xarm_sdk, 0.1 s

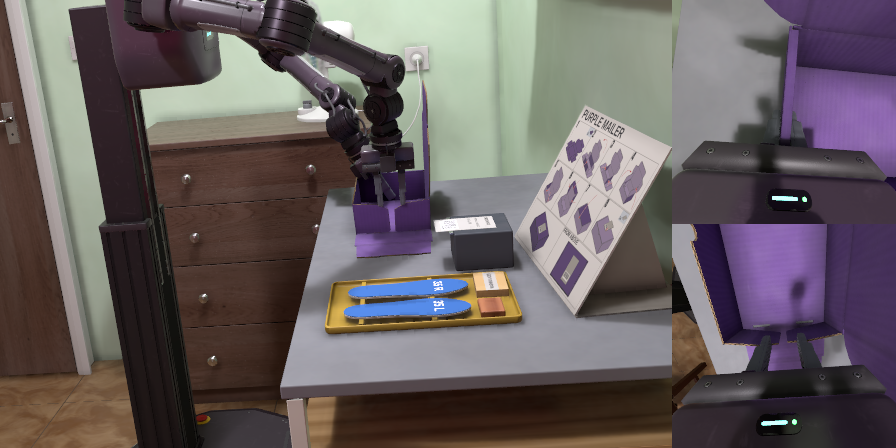R 498 -106 80, 1 9 -100, 100 -1 1, 37. L 493 160 22, 49 0 -87, 0 -100 0, 10. Base. Camera 519 -1882 567, -8 95 -29, 99 5 -9
right.set_servo_cartesian([498.4, -105.5, 79.6, 179.4, -5.2, 89.4])
right.set_gripper_position(284)
left.set_servo_cartesian([492.8, 160.0, 22.0, -179.8, -29.5, -0.2])
left.set_gripper_position(74)
base.move(0.0, 0.0, 0.0)

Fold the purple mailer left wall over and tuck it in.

right.set_servo_cartesian([497.3, -106.0, 68.3, 180.1, -5.2, 89.5])
right.set_gripper_position(301)
left.set_servo_cartesian([492.8, 160.1, 6.0, -179.8, -30.1, -0.4])
left.set_gripper_position(64)
base.move(0.0, -0.1, 0.0)
